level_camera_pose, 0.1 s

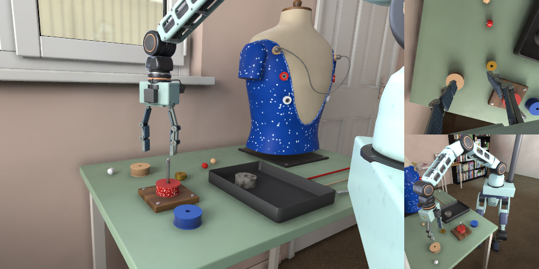R -115 198 749, 0 100 -1, 91 -1 -42, 80. Base. Camera 286, 1 21 98, 100 -4 0
R471549437500600499591499458080 B500500500

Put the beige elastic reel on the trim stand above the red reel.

R461552440500600500587500451080
